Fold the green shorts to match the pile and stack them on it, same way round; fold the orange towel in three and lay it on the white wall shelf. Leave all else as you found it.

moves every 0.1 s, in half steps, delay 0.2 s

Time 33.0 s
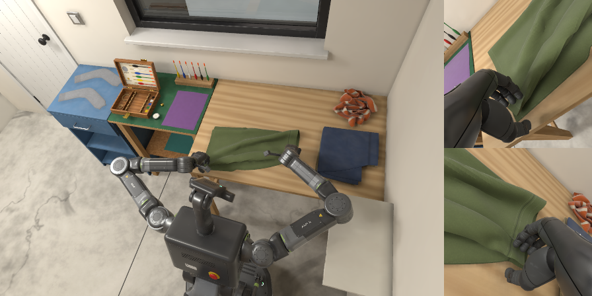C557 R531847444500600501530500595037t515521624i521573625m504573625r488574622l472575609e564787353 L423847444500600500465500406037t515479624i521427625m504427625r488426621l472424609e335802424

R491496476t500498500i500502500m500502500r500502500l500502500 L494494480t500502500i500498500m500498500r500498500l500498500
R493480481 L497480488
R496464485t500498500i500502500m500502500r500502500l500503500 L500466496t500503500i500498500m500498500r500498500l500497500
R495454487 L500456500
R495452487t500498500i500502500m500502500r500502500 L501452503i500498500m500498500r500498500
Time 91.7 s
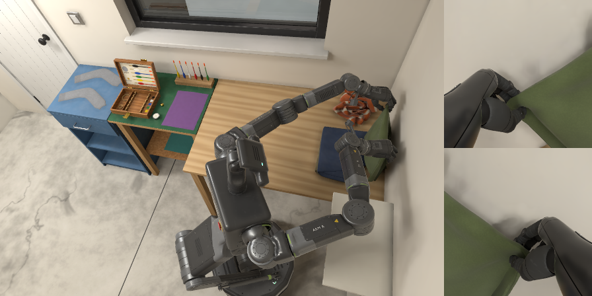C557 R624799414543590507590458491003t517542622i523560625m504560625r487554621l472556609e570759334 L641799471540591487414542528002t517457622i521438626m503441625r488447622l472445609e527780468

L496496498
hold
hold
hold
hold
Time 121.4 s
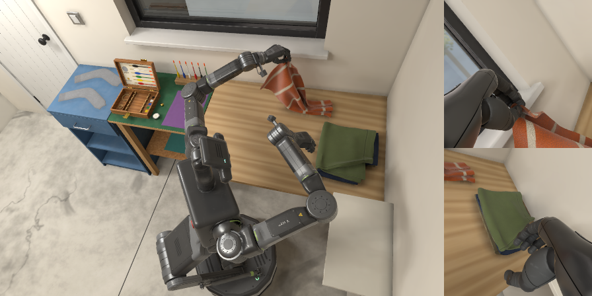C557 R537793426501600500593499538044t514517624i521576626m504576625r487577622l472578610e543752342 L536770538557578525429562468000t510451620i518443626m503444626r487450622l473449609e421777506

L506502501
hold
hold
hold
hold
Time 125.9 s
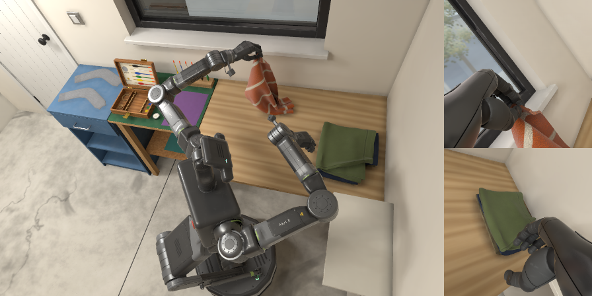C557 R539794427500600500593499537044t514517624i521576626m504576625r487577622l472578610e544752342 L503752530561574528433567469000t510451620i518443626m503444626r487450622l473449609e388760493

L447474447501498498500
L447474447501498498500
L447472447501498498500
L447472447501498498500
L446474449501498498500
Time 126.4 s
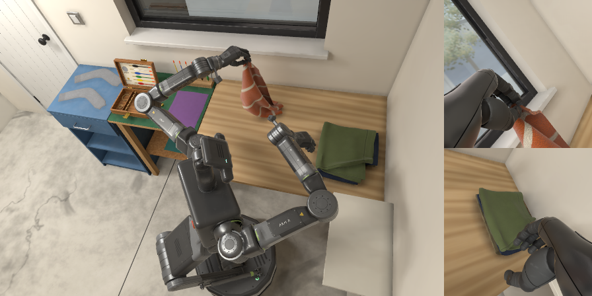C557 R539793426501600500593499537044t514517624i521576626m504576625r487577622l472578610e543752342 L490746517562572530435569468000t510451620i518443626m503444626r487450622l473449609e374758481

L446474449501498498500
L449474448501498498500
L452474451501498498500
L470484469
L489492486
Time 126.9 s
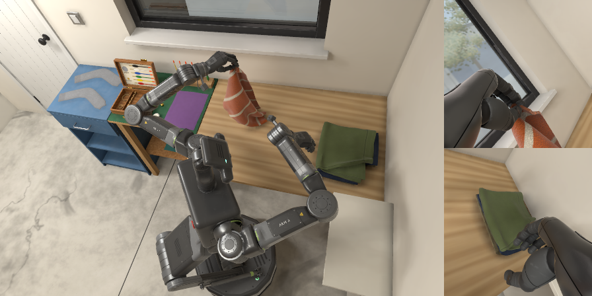C557 R539793426501600500593499537044t514517624i521576626m504576625r487577622l472578610e543752342 L475739503563571532437571468000t510451620i518443626m503444626r487450622l473449609e362760467

hold
hold
hold
hold
hold
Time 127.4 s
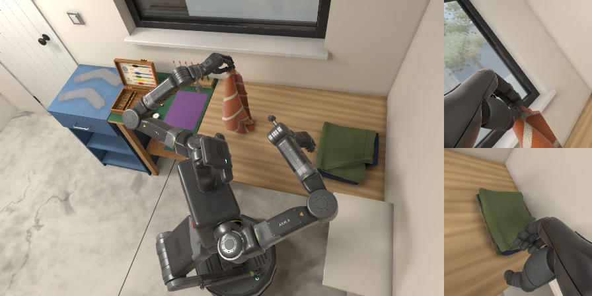C557 R539793427501600500593499537044t514517624i521576626m504576625r487577622l472578610e543752342 L473738501563571532437571468000t510451620i518443626m503444626r487450622l473449609e361761465

L505498498
hold
hold
hold
hold
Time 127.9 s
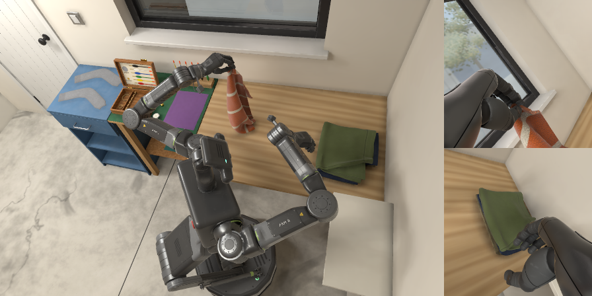C557 R539793426501600500593499537044t514517624i521576626m504576625r487577622l472578610e543752342 L473738501563571532437571468000t510451620i518443626m503444626r487450622l473449609e362761466

hold
hold
hold
hold
L505498498 B500500501
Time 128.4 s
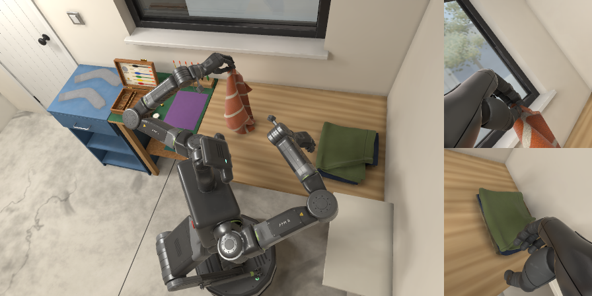C557 R539793426501600500593499537044t514517624i521576626m504576625r487577622l472578610e543752342 L474738501563571532437571468000t510451620i518443626m503444626r487450622l473449609e362761466

L512498497 B499500504
L520498496500502500500 B498499507
L526496496500504500500 B497498510
L532496497500506500500 B496498513
L539496496500508500500 B496498516
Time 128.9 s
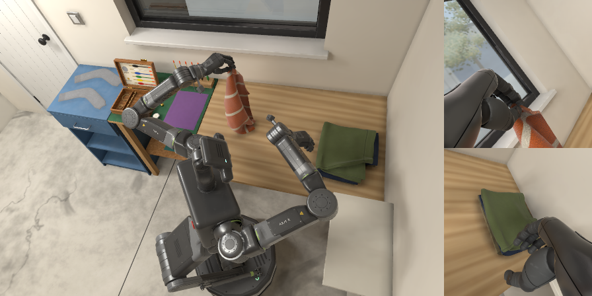C557 R538793428501600500592499539044t514517624i521576626m504576625r487577622l472578610e543752343 L474739501563571532437571467000t510451620i518443626m503444626r487450622l473449609e361760466

L543498498500508500500 B496498518
L547498498500508500500 B495498519
L552498497501508498500 B494497520
L553498496501508498500 B494497521
L553496494501510498500 B495497522
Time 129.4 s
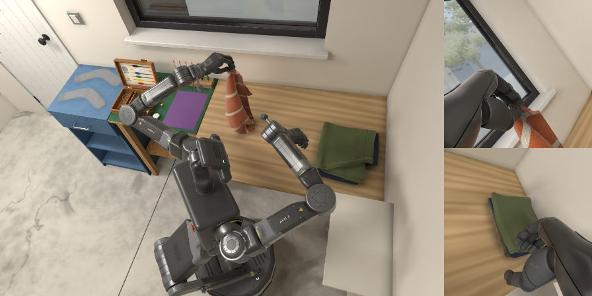C557 R532793432501600500589499545044t514517624i521576626m504576625r487577622l472578610e543752348 L473738502563571532437570467000t510451620i518443626m503444626r487450622l473449609e359756467

L554498496500510500500 B495497522
L555498499500510500500e543504550 B494497522
L554500498500508500500 B494497521
L548498496501508498500 B495497520
L544496496503508499500 B496498518
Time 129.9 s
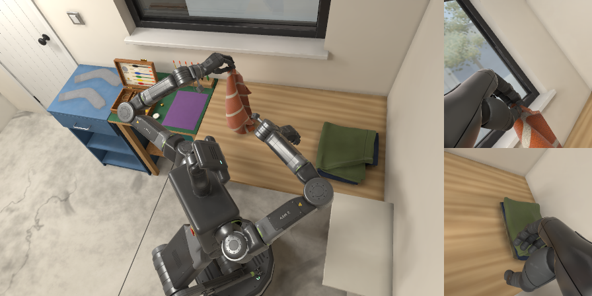C557 R524794436500600500585499552044t514517624i521576626m504576625r487577622l472578610e542752353 L473738502563571532437571467000t510451620i518443626m503444626r487450622l473449609e358755469

L539496496500506500500 B496498515
L534498498500504500500 B496498513
L526498496500504500500 B497499510
L520498496 B498499507
B499500504
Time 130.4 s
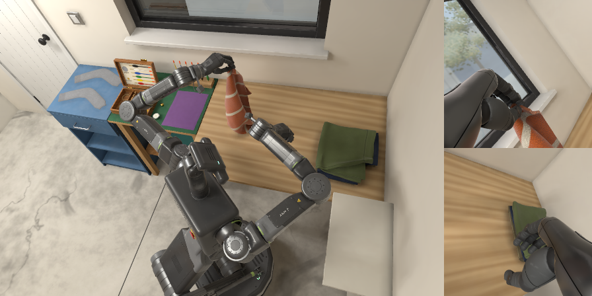C557 R518793439501600500582499557044t514517624i521576626m504576625r487577622l472578610e541752358 L473738501563571533437571467000t510451620i518443626m503444626r487450622l473449609e358757472

L505496498
hold
hold
L502498496
hold
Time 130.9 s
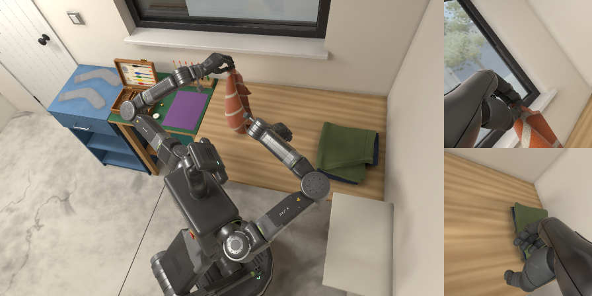C557 R517793440500600500581499558044t514517624i521576626m504576625r487577622l472578610e541752359 L473738502563571533437571467000t510451620i518443626m503444626r487450622l473449609e359758473

hold
hold
hold
hold
hold
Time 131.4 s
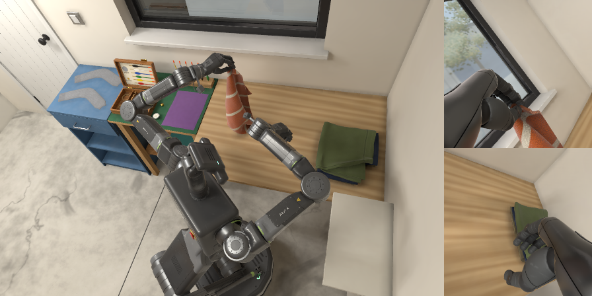C557 R517793440500600500581499558044t514517624i521576626m504576625r487577622l472578610e541752359 L473739502563571533437571467000t510451620i518443626m503444626r487450622l473449609e359758473

hold
hold
hold
hold
hold
hold
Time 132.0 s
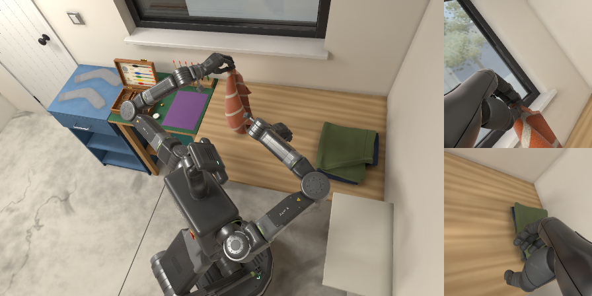C557 R517793440500600500581499558044t514517624i521576626m504576625r487577622l472578610e541752359 L473739502563571533437571467000t510451620i518443626m503444626r487450622l473449609e359758473

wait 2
L506498496 B500500501
L515498496500502500500 B499500505
L524498496500504500500 B498499510
L526496496500506500500 B498499512
L525496494 B498499511
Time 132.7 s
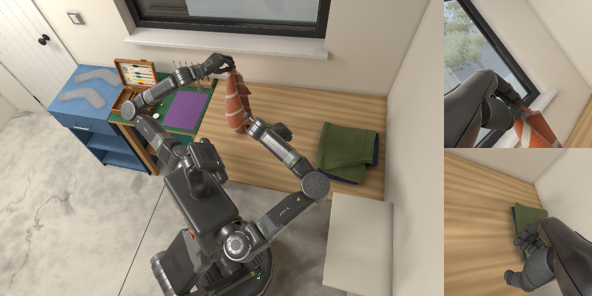C557 R516793440500600500581499558044t514517624i521576626m504576625r487577622l472578610e541752360 L474739502562571533437571467000t510451620i518443626m503444626r487450622l473449609e359759474

L518496495 B498499508
hold
hold
L503496497
hold
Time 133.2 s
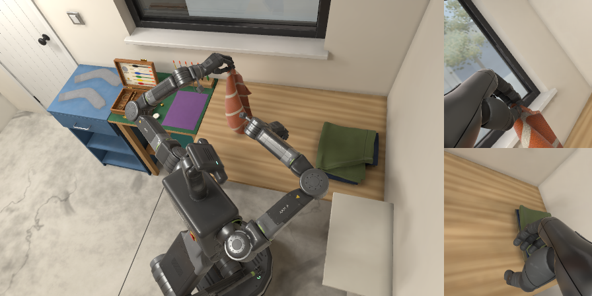C557 R513793442500600500579499561044t514517624i521576626m504576625r487577622l472578610e540752362 L473739502562571533437570466000t510451620i518443626m503444626r487450622l473449609e362763476

hold
hold
hold
hold
hold
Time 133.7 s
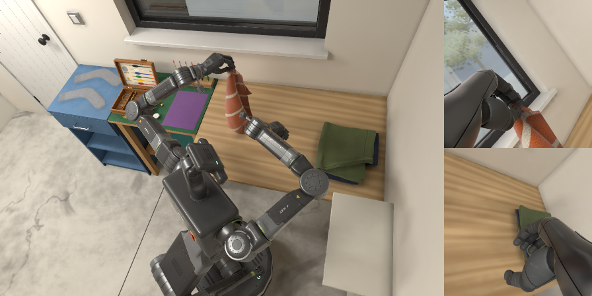C557 R513793442500600500579499561044t514517624i521576626m504576625r487577622l472578610e540752362 L473739502562571533437570466000t510451620i518443626m503444626r487450622l473449609e362763477

hold
hold
hold
hold
hold
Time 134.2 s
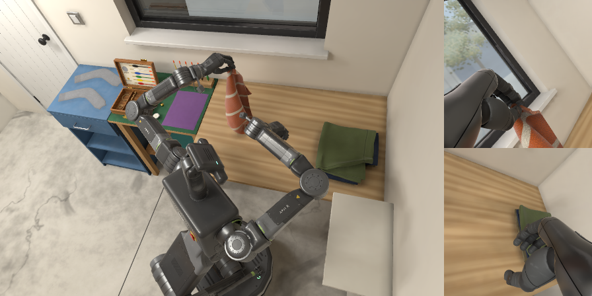C557 R513793442500600500579499561044t514517624i521576626m504576625r487577622l472578610e540752362 L473739502562571533437570466000t510451620i518443626m503444626r487450622l473449609e362763477

hold
hold
hold
hold
hold
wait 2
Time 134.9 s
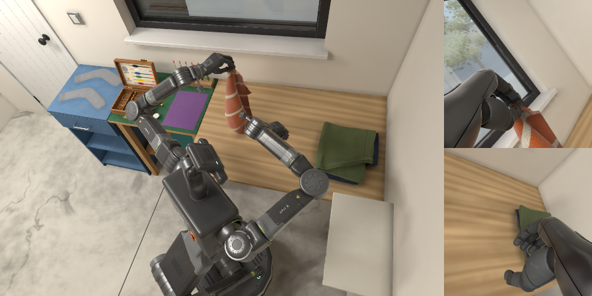C557 R513793442500600500579499561044t514517624i521576626m504576625r487577622l472578610e540752362 L473739502562571533437570466000t510451620i518443626m503444626r487450622l473449609e362763477

hold
hold
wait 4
R503496495502500501500 L508494493500506500500
R505494489504502502500 L514494489500512500500
R507492485505504503500 L518494489502516501500
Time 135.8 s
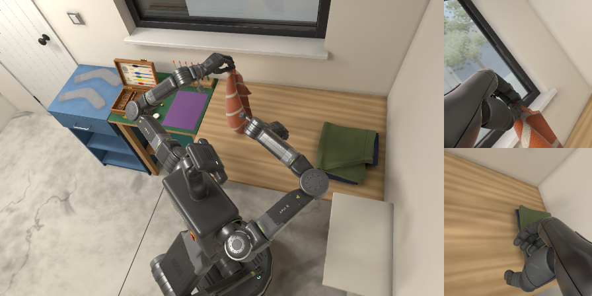C557 R513793442500600500579499561044t514517624i521576626m504576625r487577622l472578610e540752362 L474739502562571533437570467000t510451620i518443626m503444626r487450622l473449609e362763477

R508490486505504503500 L521492488502518501500
R509490484506504505500 L522490486500520500500
R508488484506504505500 L525490485500522500500
R508488482506504505500 L527490484500524500500
R510488483507504503500 L528490482500526500500
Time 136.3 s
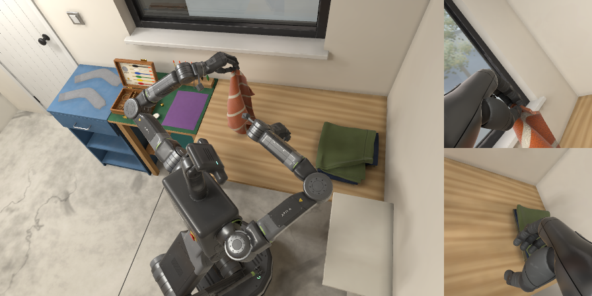C557 R515792439497600505581499559044t514517624i521576626m504576625r487577622l472578610e542752359 L478738499566571523432570477000t510451620i518443626m503444626r487450622l473449609e362759476

R511488481507504503500 L528488482500526500500
R511488481507504503500 L530488483502526501500
R512488479508504506500 L531490481502528501500
R512488479508504506500 L532490479500530500500
R512486479508506506500 L533490480499530502500
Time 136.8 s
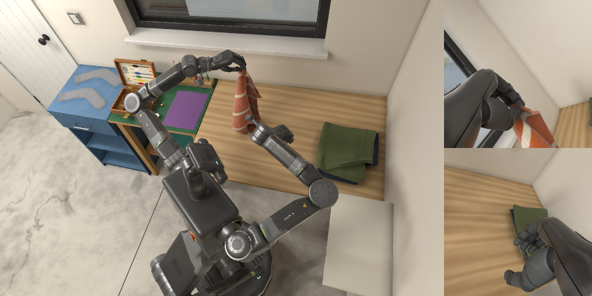C557 R517789436494599512583498556044t514517624i521576626m504576625r487577622l472578610e545753353 L486736494569572508428569493000t509451620i518443626m503444626r487450622l473449609e366751476

R510486478508506506500 L533490480499530502500
R510486478508506506500 L534490478500532500500
R510486478509504504500 L534488478500532500500
R512486479509504504500 L534488478500532500500e553492520
R513486477508504506500 L532488477500532500500e557494520
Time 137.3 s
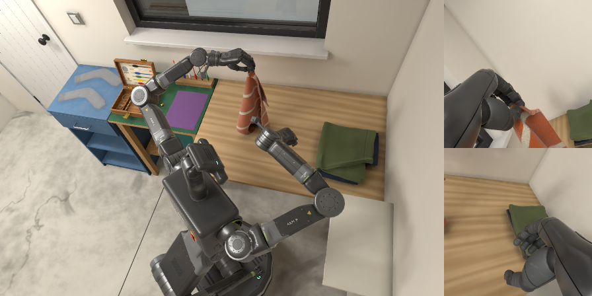C557 R520786431490598519586499551044t514517624i521576626m504576625r487577622l472578610e549754346 L494734489568573489428568512000t509451620i518443626m503443626r487450622l473449609e376745480

R512486479508506506500 L534490478502530501500e558496518
R510488478509506504500 L533490480502530501500e562498518
R510488478509504504500 L532490479500528500500e567510522
R510488478508504506500 L531490481500528500500e570518521
R509486480508504506500 L529490480499528502500e572514516
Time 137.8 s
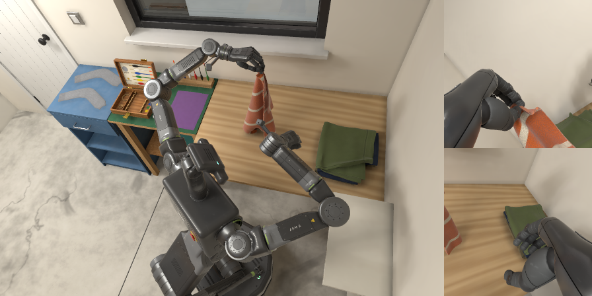C557 R523783427487595527588498548044t514517624i521576626m504576625r487577622l472578610e551755339 L503731484562574472433568532000t509451620i518444625m503443627r487450622l473449609e390743485

R508488482506504505500 L529492480499526502500e570508510
R508490482507504503500 L529492480500524500500e567506507
R508488482507504503500 L526490481500522500500e565504503
R508490484507504503500 L523490484500522500500e566500500
R507490485505504504500 L523492484500520500500e559502496
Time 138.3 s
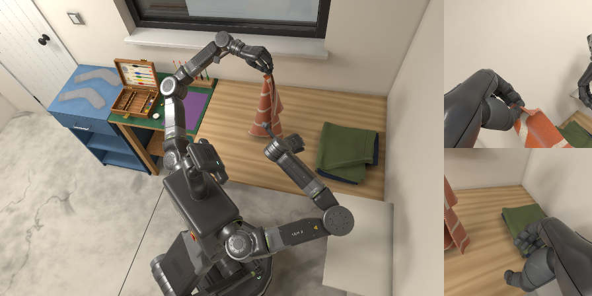C557 R525780423484593534590499544044t514517624i521576626m504576625r487577622l472578610e553757332 L510730480553574459442567546000t509452620i518444625m503443627r487450622l473449609e408746488

R507492485505504504500 L520494485500518500500e557498495
R506492487 L517494488500514500500e545496492
L509494491502508501500m502513493e530502496
R500494496503500499500 Le516498499
hold
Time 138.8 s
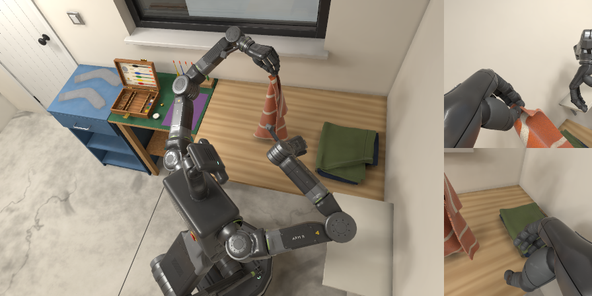C557 R527779420482591538591500542044t514517624i521576626m504576625r487577622l472578610e554758327 L515729477546574451449567555000t509452620i518444625m503443627r487450622l473449609e423746487

L499498497500500500500
R499498497 L499498497
hold
hold
hold
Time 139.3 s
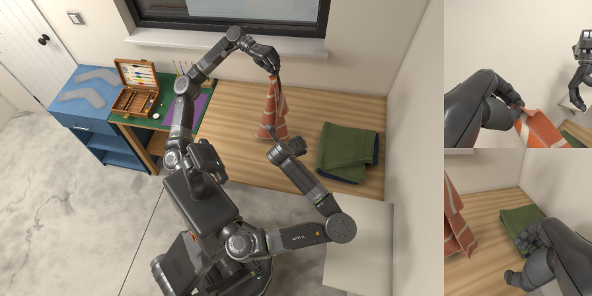C557 R527779420483591539591500542044t514517624i521576626m504576625r487577622l472578610e554758327 L515729477545574451450567555000t509452620i518444625m503443627r487450622l473449609e423746487

B499500502
B497500510
B494501523
R497496497500500500500 B490502536
R495496497 B486502547
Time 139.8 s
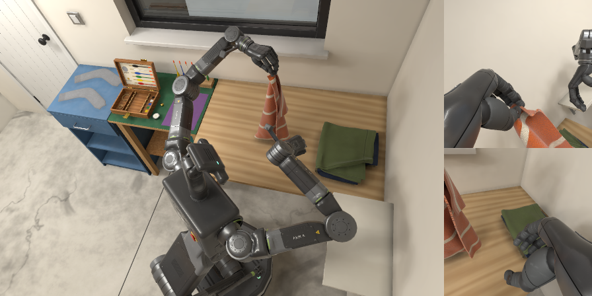C557 R525779422482590538590500544044t514517624i521576626m504576625r487577622l472578610e554758328 L513729478546575452448567554000t509452620i518444625m503443627r487450622l473449609e421746487

B483502558
B480502566
L500496496 B479502571
B478502573
B479502574
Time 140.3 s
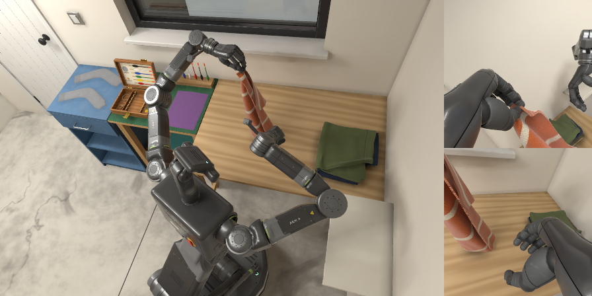C557 R499778436473591533577500564044t514517624i521576626m504576625r487577622l472578610e549758353 L473729487556574464437567540000t509452620i518444625m503443627r487450622l473449609e382746474

B479502571
B481501566
B483501559
B486502550
B489502538
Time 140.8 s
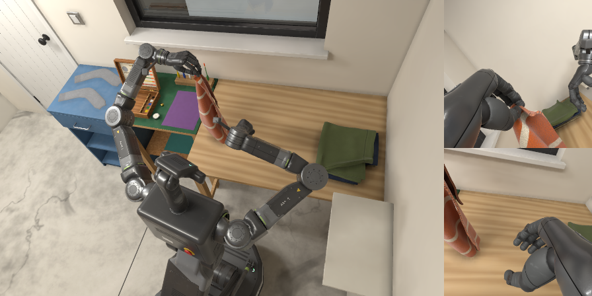C557 R470778443466591525559500580044t514517624i521576626m504576625r487577622l472578610e540758373 L433728487564574479430567524000t509451620i518444625m503443627r487450622l473449609e351746455

B492501526
B496500514
hold
hold
hold
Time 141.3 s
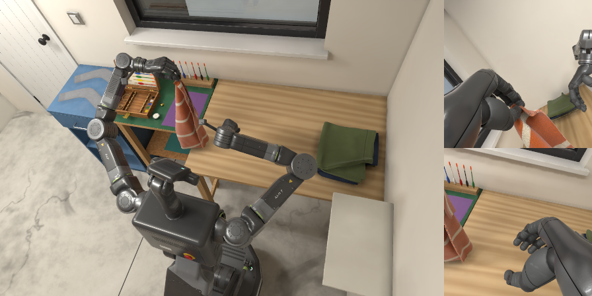C557 R457778445464591522550500586044t514517624i521576626m504576625r487577622l472578610e533758384 L415728484565574486427567516000t509451620i518444625m503443627r487450622l473449609e334746440

hold
hold
hold
hold
hold
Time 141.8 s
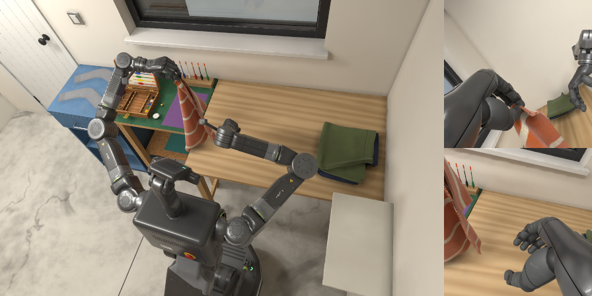C557 R458779445463591522550500586044t514517624i521576626m504576625r487577622l472578610e533758384 L416729484565574486427567516000t509451620i518444625m503443627r487450622l473449609e334746440

hold
hold
hold
hold
hold
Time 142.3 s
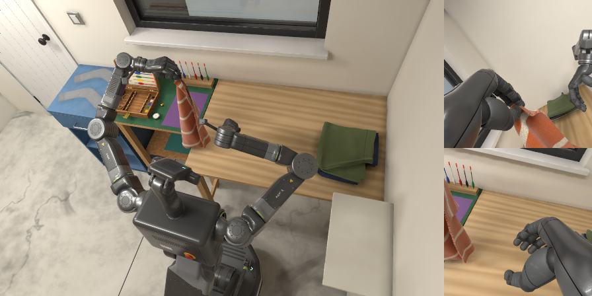C557 R458779445463591522550500586044t514517624i521576626m504576625r487577622l472578610e533758384 L416729484565574486427567516000t509451620i518444625m503443627r487450622l473449609e334746440

hold
hold
hold
hold
hold
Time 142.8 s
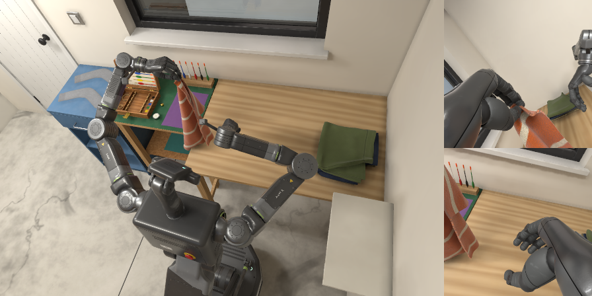C557 R458779445463591522550500586044t514517624i521576626m504576625r487577622l472578610e533758384 L416729484565574486427567516000t509451620i518444625m503443627r487450622l473449609e334746440

hold
hold
hold
hold
hold
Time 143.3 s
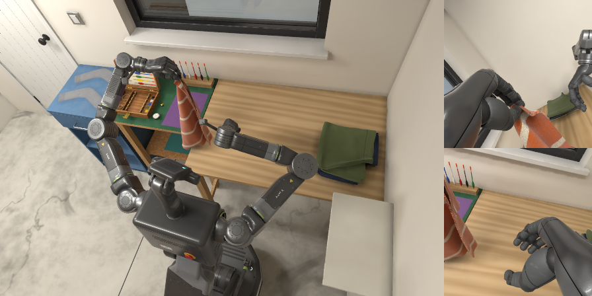C557 R458779445463591522550500586044t514517624i521576626m504576625r487577622l472578610e533758384 L416729484565574486427567516000t509451620i518444625m503443627r487450622l473449609e334746440

hold
hold
hold
hold
hold
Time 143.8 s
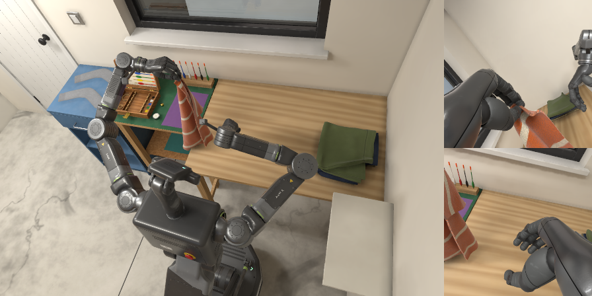C557 R458779445463591522550500586044t514517624i521576626m504576625r487577622l472578610e533758384 L416729484565574486427567516000t509451620i518444625m503443627r487450622l473449609e334746440

hold
hold
hold
hold
hold
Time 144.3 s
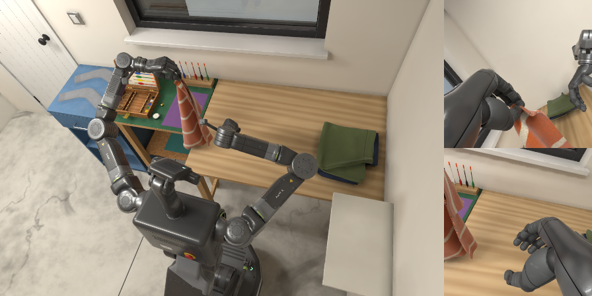C557 R458779445463591522550500586044t514517624i521576626m504576625r487577622l472578610e533758384 L416729484565574486427567516000t509451620i518444625m503443627r487450622l473449609e334746440

hold
hold
hold
hold
hold
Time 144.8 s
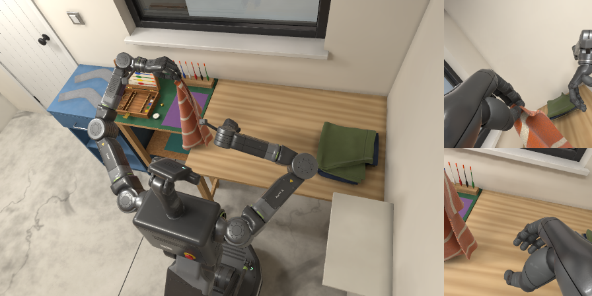C557 R458779445463591522550500586044t514517624i521576626m504576625r487577622l472578610e533758384 L416729484565574486427567516000t509451620i518444625m503443627r487450622l473449609e334746440

hold
hold
hold
hold
hold
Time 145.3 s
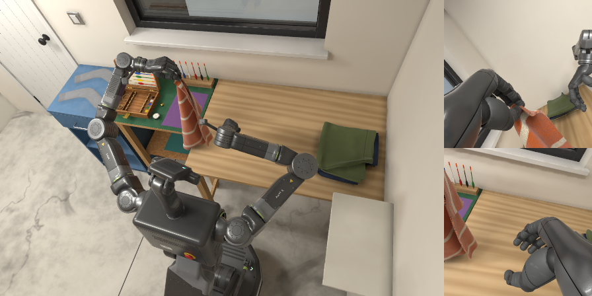C557 R458779445463591522550500586044t514517624i521576626m504576625r487577622l472578610e533758384 L416729484565574486427567516000t509451620i518444625m503443627r487450622l473449609e334746440

hold
hold
hold
hold
hold
